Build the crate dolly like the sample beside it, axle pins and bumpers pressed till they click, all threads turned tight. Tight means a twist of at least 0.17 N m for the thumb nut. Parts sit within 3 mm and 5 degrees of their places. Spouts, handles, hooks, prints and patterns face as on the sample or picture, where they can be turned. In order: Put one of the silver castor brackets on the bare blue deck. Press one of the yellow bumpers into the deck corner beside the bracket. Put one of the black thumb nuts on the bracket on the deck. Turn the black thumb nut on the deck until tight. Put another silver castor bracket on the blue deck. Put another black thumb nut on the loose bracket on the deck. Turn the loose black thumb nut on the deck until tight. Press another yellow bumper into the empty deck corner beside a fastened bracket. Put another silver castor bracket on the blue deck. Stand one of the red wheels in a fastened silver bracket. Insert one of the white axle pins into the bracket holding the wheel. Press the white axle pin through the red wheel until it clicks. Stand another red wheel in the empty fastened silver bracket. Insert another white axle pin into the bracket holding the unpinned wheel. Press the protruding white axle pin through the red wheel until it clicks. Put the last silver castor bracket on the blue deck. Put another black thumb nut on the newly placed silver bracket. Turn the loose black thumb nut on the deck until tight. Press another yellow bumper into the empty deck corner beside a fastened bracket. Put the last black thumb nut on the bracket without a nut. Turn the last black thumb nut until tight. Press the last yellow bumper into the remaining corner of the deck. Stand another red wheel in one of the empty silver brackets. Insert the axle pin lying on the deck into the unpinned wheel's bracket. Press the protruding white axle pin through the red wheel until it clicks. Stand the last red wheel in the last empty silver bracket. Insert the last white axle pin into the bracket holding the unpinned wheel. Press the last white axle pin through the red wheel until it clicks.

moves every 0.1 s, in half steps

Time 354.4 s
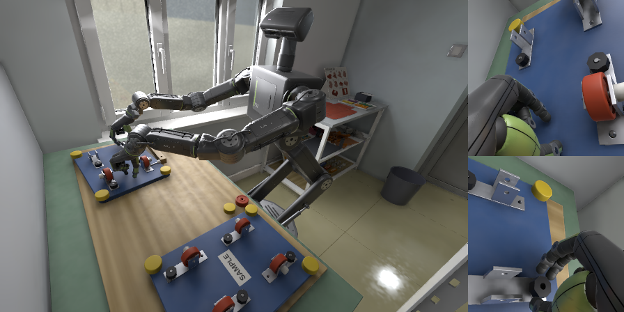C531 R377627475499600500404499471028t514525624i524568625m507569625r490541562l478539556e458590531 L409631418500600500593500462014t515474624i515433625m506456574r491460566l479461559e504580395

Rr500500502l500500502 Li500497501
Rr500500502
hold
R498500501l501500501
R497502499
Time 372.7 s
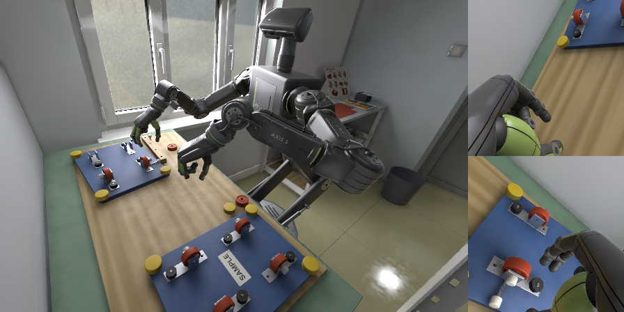C531 R423607443499600500426499433056t515511624i524582625m506582625r490540566l478539560e462596523 L483591367500600500600500501014t515474624i515433625m506456574r491460566l479461559e575562349

R587498442500480500500 L588498441499492498500
R587500442500480500500 L587498442500492500500
R588498444500478500500e505500466 L589496443500494500500
R588496444499478498500e490478476 L589496443500494500500
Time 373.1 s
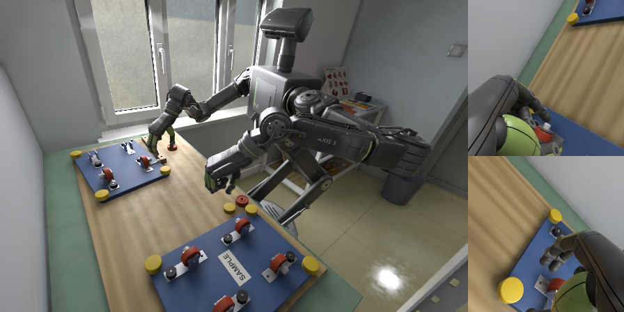C531 R442607430499600500437499422056t515511624i524582625m506582625r490540566l478539560e464598516 L502591354500600500600500507014t515474624i515433625m506456574r491460566l479461559e599552353

R587498442499478498500e486470473 L585502443502492499500
R585500443499480498500e501484460 L581510445502492499500
R585498443500480500500 L573516451499494498500
R588498441500478500500 L562518460499494498500
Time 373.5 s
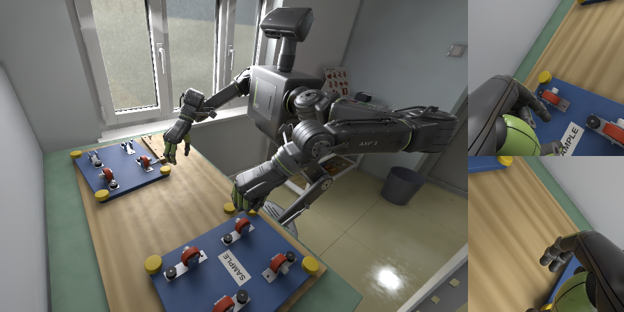C531 R461607417499600500450499413056t515511624i524582625m506582625r490540566l478539560e464594508 L519594343500600500599500512014t515474624i515433625m506456574r491460566l479461559e614541362

R587498442499478498500 L546518472500496500500
R587498442499480498500 L531516481500498500500
R587496442498480501500e509474445 L516510492
R585498443498478501500e494448452
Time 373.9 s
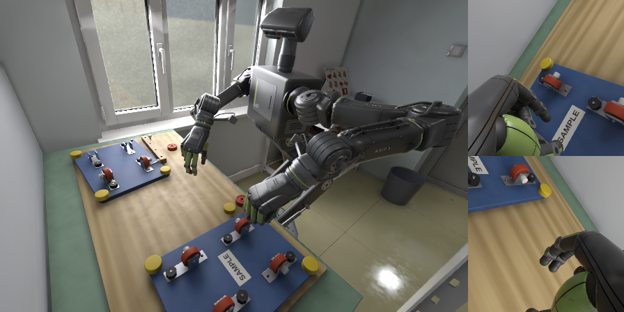C531 R480607404499600500465499406056t515511624i524582625m506582625r490540566l478539560e468592495 L524597339500600501599500514014t515474624i515433625m506456574r491460566l479461559e619538365

R583504444499478498500e492440453 L501498502e502506499
R580512446499480498500e499440452
R577524450499482498500e506446452 L499498503
R572534453499484498500e511450453
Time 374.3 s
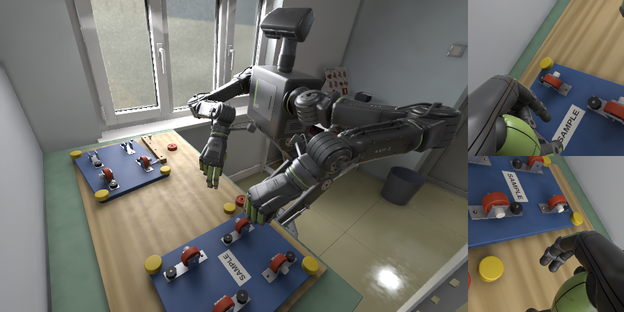C531 R497612392500600500479500402056t515511624i524582625m506582625r490540566l478539560e468580485 L524597339501600500599499514014t515474624i515433625m506456574r491460566l479461559e619539365

R560542461497486499500e516460457
R548544468497488499500e520480467
R536538478499490498500
R526530484500494500500
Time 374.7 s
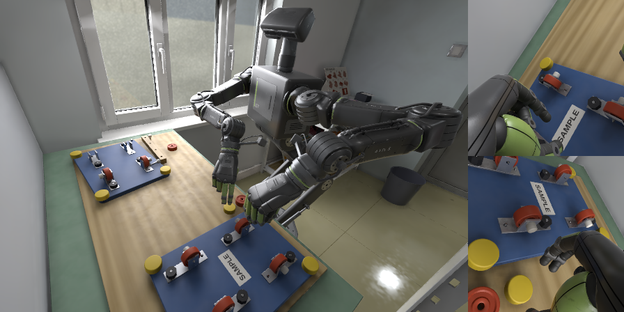C531 R507621385500600500487500401056t515511624i524582625m506582625r490540566l478539560e471575478 L524597339501600500599499514014t515474624i515433625m506456574r491460566l479461559e619539365

R514516492
hold
R499498503
hold
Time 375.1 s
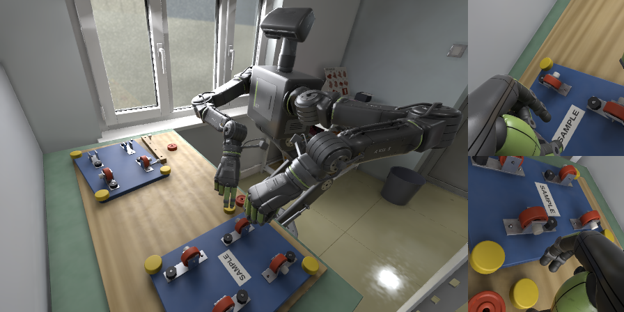C531 R508622384499600500488500401056t515511624i524582625m506582625r490540566l478539560e473576477 L524597339501600500599499514014t515474624i515433625m506456574r491460566l479461559e619539365

hold
hold
L499498503
R500496504 L498498504
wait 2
R498498501
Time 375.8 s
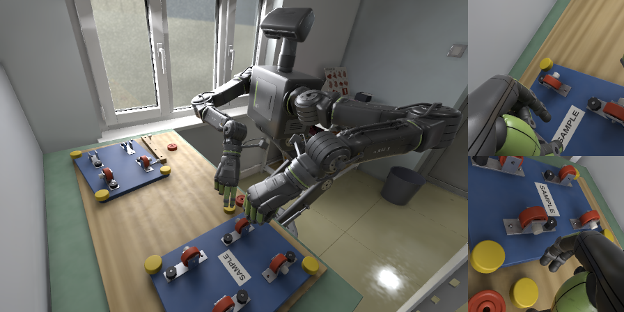C531 R508622385499600500488500401056t515511624i524582625m506582625r490540566l478539560e473576477 L524597339501600500599499514014t515474624i515433625m506456574r491460566l479461559e619539365

L499498503
R501502502
R501510502
R501520502
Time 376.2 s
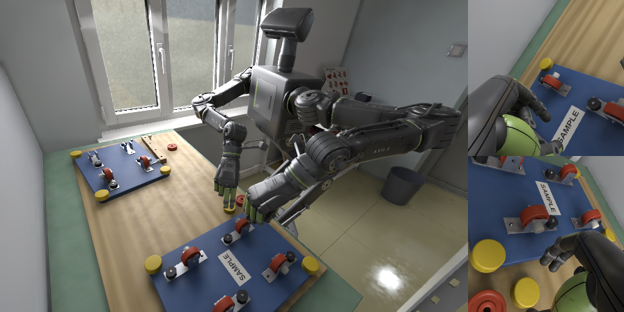C531 R508624385499600500488500401056t515511624i524582625m506582625r490540566l478539560e473577477 L524597339501600500599499514014t515474624i515433625m506456574r491460566l479461559e618539365

R500530500
R500534500498498501500
R499534503
R499528503
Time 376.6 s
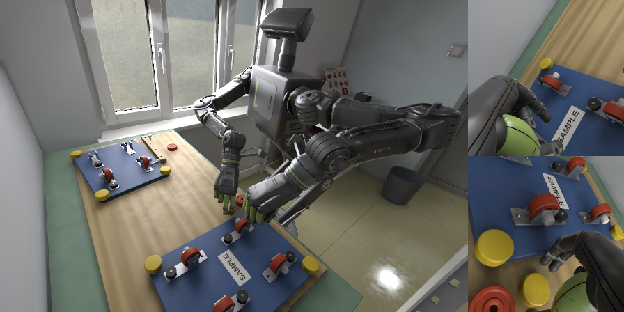C531 R508631384499600499489499401056t515511624i524582625m506582625r490540566l478539560e474581477 L524597339501600500599499514014t515474624i515433625m506456574r491460566l479461559e618539365

R501520502
R501510502e509514499
R499504503
hold
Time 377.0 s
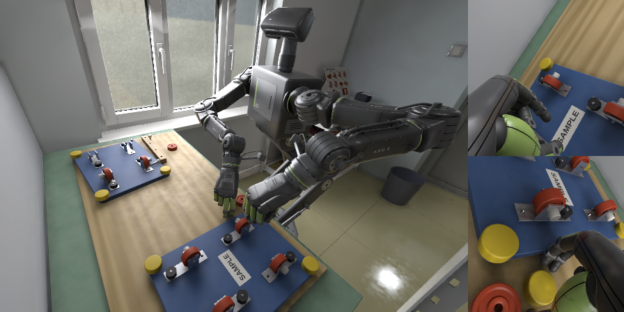C531 R508634384499600499489499401056t515511624i524582625m506582625r490540566l478539560e475584478 L524597339501600500599499514014t515474624i515433625m506456574r491460566l479461559e618539365

hold
Rt500506500i500495500m500495500
hold
Ri500495500m500495500
Rt500504500i500495500m500495500
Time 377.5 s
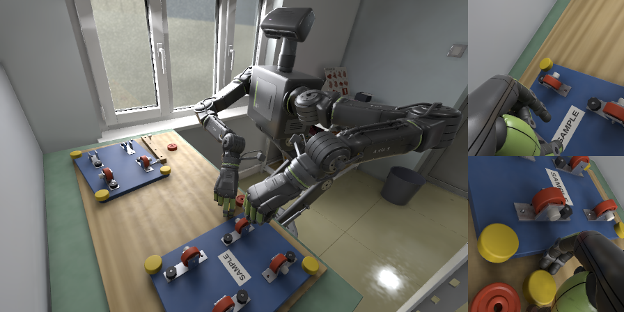C531 R508634384499600499489499401046t515517624i524577625m506577625r490540566l478539560e475584478 L524597339501600500599499514014t515474624i515433625m506456574r491460566l479461559e618539365

Rt500504500m500495500
Rt500504500i500496500m500495500
Rt500504500i500496500m500495500
Rt500499500i500496500m500501500
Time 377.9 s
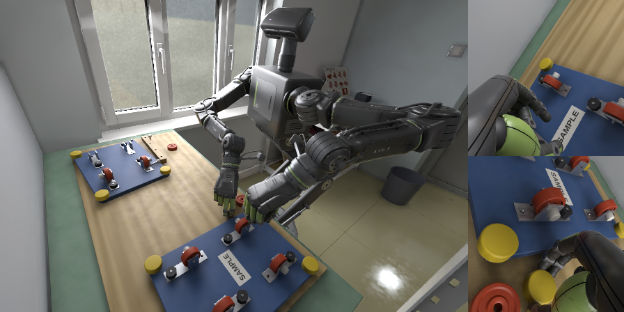C531 R508634384499600499489499401038t515519625i524572625m506572626r490540566l478539560e475583478 L524597339501600500599499514014t515474624i515433625m506456574r491460566l479461559e618539365

Rt500506499i500498500m500497499
Rt502524494i499491498m500489496r500501498l501500498
Rt503534489i498487496m499484494r500500497
Rt503531490i498486496r500500497l501500497
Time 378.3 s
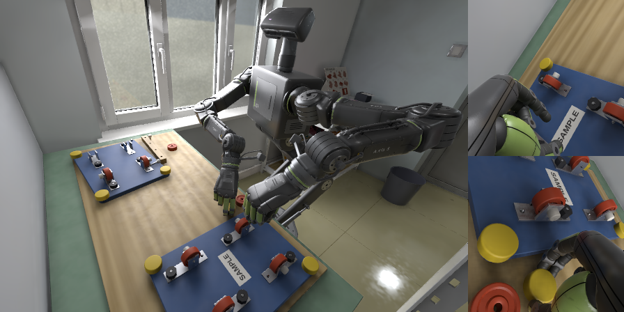C531 R508634384499600499489499401034t516523624i524572625m506571625r490540564l479539558e475583478 L524597339501600500599499514014t515474624i515433625m506456574r491460566l479461559e618539365

Rt502531490i498484496m499483494r500500497
Rr500500497l501500498
Rr500500497l501500498
hold
Rm501484495r500501497l500500498
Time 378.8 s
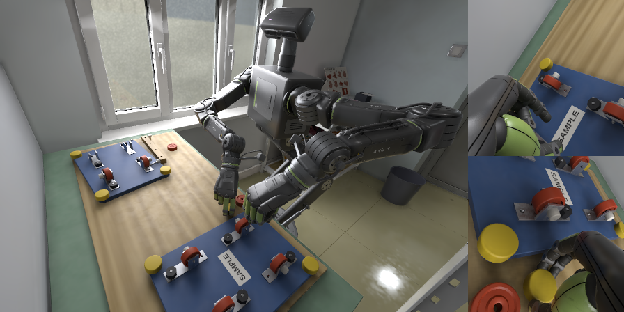C531 R508634384499600499489499401034t515522624i524571625m505570625r490540560l479540555e475584478 L524597339501600500599499514014t515474624i515433625m506456574r491460566l479461559e618539365

R501492502
R501482502r500501498l500500498
R498470504
R494456509500502500500r500501498l500501498
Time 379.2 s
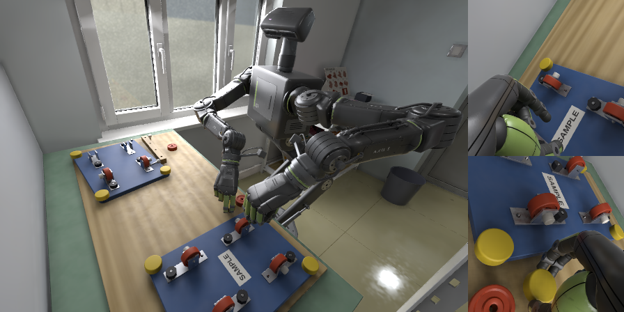C531 R508629385499600499489499401034t515522624i524571625m507571625r490541557l479540552e475582478 L524597339501600500599499514014t515474624i515433625m506456574r491460566l479461559e618539365

R483446515500504500500
R472440524500506500500
R458442535501508497500t503531490r499502499l500501499e465470526
R444450546502512499500e453452538
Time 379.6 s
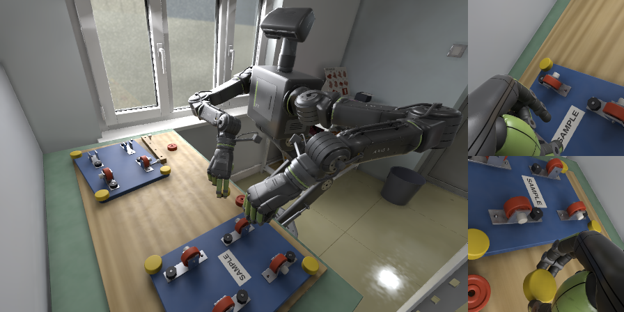C531 R500617390500600499483499401034t515522624i524571625m507571625r490543556l478541551e469577482 L524597339501600501599499514014t515474624i515433625m506456574r491460566l479461559e618539365

R431464556500514500500t504533489i497483496m499483494l500501500e450454552
R424478563500516500500e454476566
R420490568500516500500e461494571
R418496569500516500500t503531490i498484496m500484494e467498572
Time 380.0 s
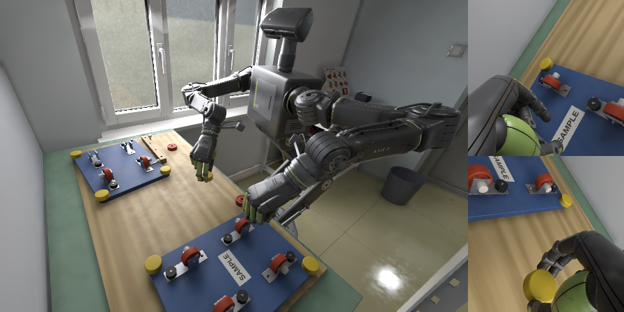C531 R484614404499600499471499404034t516522624i524571625m506571625r490543556l478542551e458571496 L524597339501600500599499514014t515474624i515433625m506456574r491460566l479461559e618539365

R416498570500516500500e470496574
R416498570502518499500e478506575
R416498570502518499500e485514575
R418500569500516500500e488508576
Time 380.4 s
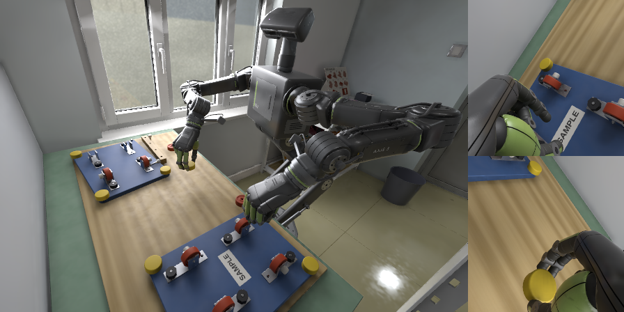C531 R465613419500600499459499409034t516522624i524571625m506571625r490543556l478542551e453572514 L524597339501600501599499514014t515474624i515433625m506456574r491460566l479461559e618539365

R415500568500518500500e489498575
R415498568500518500500e492490568
R416496570501518502500
R416498570501516502500
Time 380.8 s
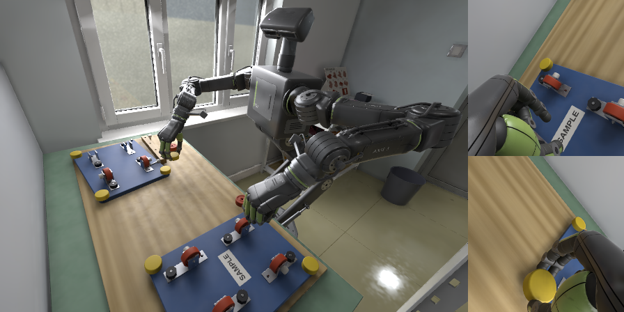C531 R447613434499600499447499415034t516522624i524571625m506571625r490543556l478542551e451571530 L524597339501600500599499514014t515474624i515433625m506456574r491460566l479461559e618539365

R418500569500516500500
R418498569500518500500
R416498570500518500500
R415498568500518500500
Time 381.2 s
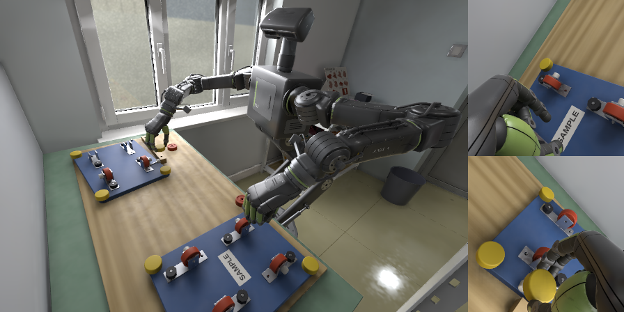C531 R428614448500600499437499423034t516522624i524571625m506571625r490543556l478542551e452570543 L524597339501600500599499514014t515474624i515433625m506456574r491460566l479461559e618539365

R415498568500518500500e506486541
R418498569501516502500
R416498570501518502500
R416498570500518500500
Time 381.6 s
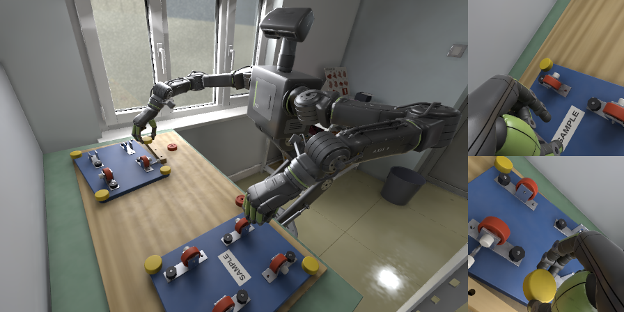C531 R409614463499600500427499432034t516522624i524571625m506571625r490543556l478542551e454568551 L524597339501600500599499514014t515474624i515433625m506456574r491460566l479461559e618539365

R416498570500518500500
R418498569498516501500
R418502569498516501500t502533489i498483495m499483494
R421512567501516502500t503537486i498481494m499481492e498494501
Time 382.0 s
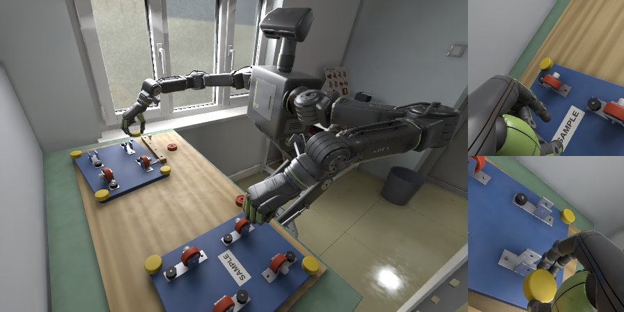C531 R391614477500600499419499441034t515522624i524571625m506571625r490543556l478542551e455568555 L524597339501600500599499514014t515474624i515433625m506456574r491460566l479461559e618539365

R431520559501516502500t504541483i497479493m499479491
R441524550500514500500t505542482i497478493m500478491
R454526540500510500500
R467524527501506502500
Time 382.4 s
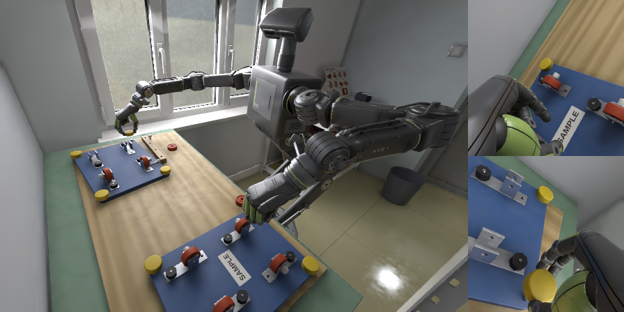C531 R379620487500600500414500449033t515522624i525570625m507570625r490543556l478542551e455568553 L524597339501600500599499514014t515474624i515433625m506456574r491460566l479461559e618539365

R481520519501504502500t504540484i496480494m499479492
Rt503533489i496484496m499483494
R499500503t503530490i497485496m499484494
hold
hold
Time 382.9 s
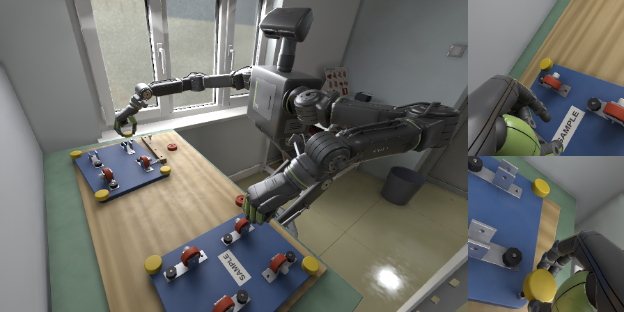C531 R377622489499600500414499450034t515522624i524571625m507571625r490543556l478542551e455569552 L524597339501600500599499514014t515474624i515433625m506456574r491460566l479461559e618539365

hold
hold
R503496501
hold
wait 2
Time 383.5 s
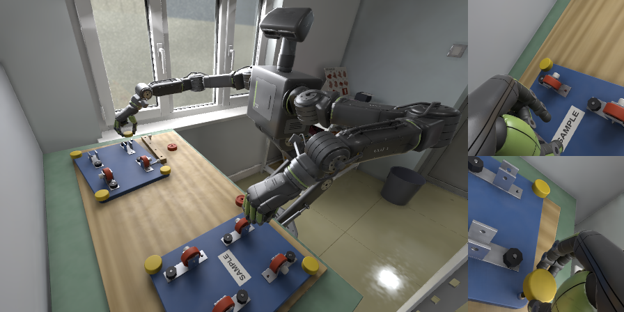C531 R377622488499600500414499450034t515522624i524571625m507571625r490543556l478542551e455569552 L524597339501600500599499514014t515474624i515433625m506456574r491460566l479461559e618539365

R508504502498500501500
R515510502
R515514502498502501500
R513514502
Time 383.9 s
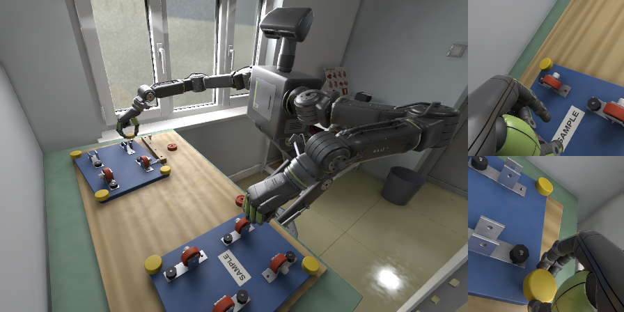C531 R380624488498600499413498451034t515522624i524571625m507571625r490543556l478542551e456570554 L524597339501600500599499514014t515474624i515433625m506456574r491460566l479461559e618539365

R510512501
R506510501
R502512503
R499512503
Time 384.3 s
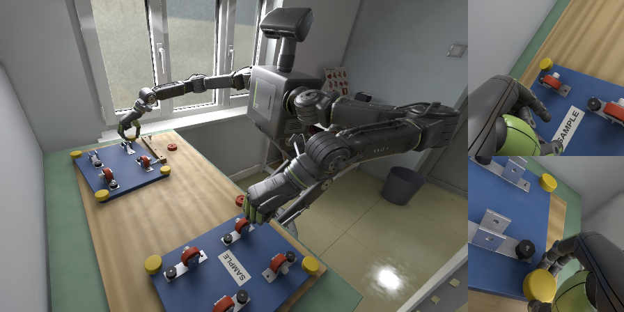C531 R381627488498600499413498451034t515522624i524571625m507571625r490543556l478542551e456572555 L524597339501600500599499514014t515474624i515433625m506456574r491460566l479461559e618539365

R501510502
R501508502
R501504502
hold
